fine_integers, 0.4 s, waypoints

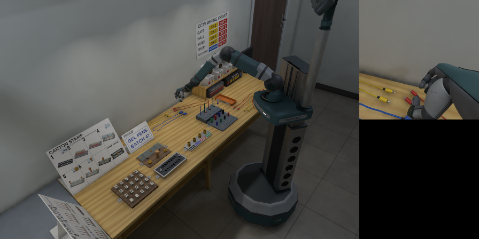R 586 -468 117, 37 13 -92, 31 -95 0, 13, tips 17 27 106, 18 66 107, 6 44 74. Base. Camera 914 1293 1243, -15 -79 -59, -97 23 -6
58561,-46806,11747,-29769,-4719,-6089,1298,1713,2698,10646,1752,6624,10729,629,4368,7419,0,0,0

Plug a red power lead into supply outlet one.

57821,-50999,6333,-29966,-3999,-6187,1255,1699,2644,10700,1748,6634,10734,647,4321,7480,-1,0,-6
